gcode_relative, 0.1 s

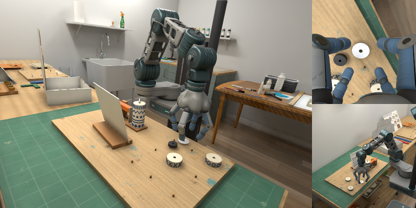R 363 336 67, 0 -1 -100, -20 98 -1, 74, tips 0 -47 157, 46 0 157, 0 46 158, -46 0 157. Base. Camera 889 626 374, -71 -61 -34, -68 73 10

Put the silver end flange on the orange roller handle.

G91 G1 X0.6 Y-0.6 Z-5.0 A0.0 B0.0 C0.0 S61.5
M100 (thumb) 0.0 11.3 0.0
M100 (index) -10.7 0.0 0.1
M100 (middle) 0.0 -12.3 -1.1
M100 (ring) 11.1 0.0 0.1
